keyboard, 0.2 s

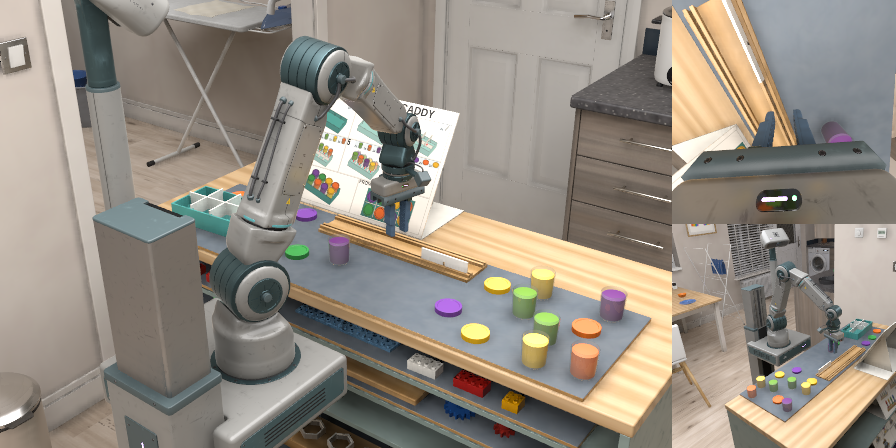R 112 822 1636, 0 100 -1, -81 -1 -59, 26. Base. Camera 910, -1 44 90, 100 2 0

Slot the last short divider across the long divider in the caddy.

> d40 f1 s22 q7
